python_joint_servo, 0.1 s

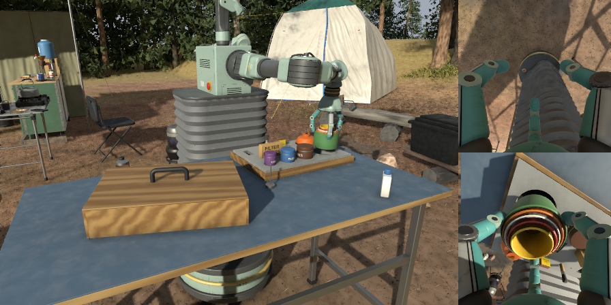R joints 77 92 -82 129 -121 100 6, 301 -423 121, 0 7 -100, -100 1 0, 90, tips 0 -54 147, 45 26 147, -46 27 147. L joints 114 83 -93 133 -121 129 -12, 302 385 241, 0 1 -100, 96 -28 0, 85, tips 0 51 147, 44 -26 146, -44 -25 147. Torso joints 356. Base. Camera -547 -1443 462, 36 88 -32, 92 -38 -2
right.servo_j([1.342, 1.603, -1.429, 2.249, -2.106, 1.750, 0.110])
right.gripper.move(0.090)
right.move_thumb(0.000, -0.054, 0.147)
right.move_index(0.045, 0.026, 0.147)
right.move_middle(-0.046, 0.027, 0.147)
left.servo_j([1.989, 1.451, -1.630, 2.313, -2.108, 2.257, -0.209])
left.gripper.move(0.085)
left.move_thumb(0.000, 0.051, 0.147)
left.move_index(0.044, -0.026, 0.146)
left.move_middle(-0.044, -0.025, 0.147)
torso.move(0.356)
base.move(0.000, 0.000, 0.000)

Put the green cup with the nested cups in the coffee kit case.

right.servo_j([1.335, 1.604, -1.435, 2.248, -2.106, 1.735, 0.115])
right.gripper.move(0.075)
right.move_thumb(0.000, -0.031, 0.144)
right.move_index(0.015, 0.009, 0.140)
right.move_middle(-0.016, 0.009, 0.140)
left.gripper.move(0.086)
